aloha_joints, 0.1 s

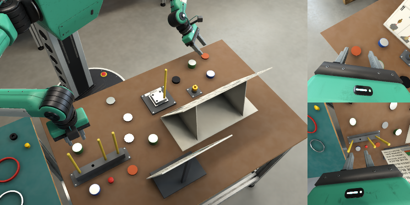R joints 96 59 -82 90 -87 103 -129, 614 -412 280, 0 0 -100, 34 94 0, 34. L joints 93 66 -123 120 23 -63 -78, 582 394 62, 67 24 -70, 35 -94 1, 64. Torso joints 604. Camera 1061 -548 1080, -36 42 -83, 76 65 0
[1.616, 1.158, -2.146, 2.098, 0.403, -1.098, -1.355, 0.58, 1.668, 1.031, -1.433, 1.568, -1.517, 1.790, -2.244, 0.30, 0.604]

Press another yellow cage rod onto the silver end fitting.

[1.615, 1.157, -2.146, 2.097, 0.403, -1.097, -1.355, 0.58, 1.660, 1.070, -1.430, 1.521, -1.540, 1.795, -2.333, 0.30, 0.604]
